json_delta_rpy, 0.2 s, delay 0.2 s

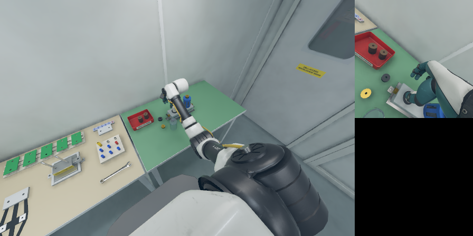R 581 -330 137, 0 0 -100, 100 6 0, 43, tips 15 18 124, 24 76 125, 6 76 125, -10 40 66, -21 39 59. Base. Head -34 50. Camera 55 -48 701, 53 -36 -77, -56 -83 0

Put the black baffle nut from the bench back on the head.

{"arm": {"position": {"x": 5.8, "y": 24.1, "z": -30.8}}}
